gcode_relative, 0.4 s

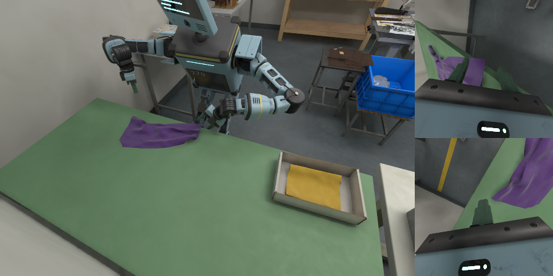R 445 -270 162, 0 -1 -100, 71 70 -1, 0. L 411 117 16, -1 -68 -73, 1 73 -68, 64. Base. Camera 1112 488 751, -60 -31 -73, -40 91 -5

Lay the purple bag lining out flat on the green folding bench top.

T2 G91 G1 X4.1 Y-29.3 Z-12.0 A-1.1 B0.2 C0.3 S54.2
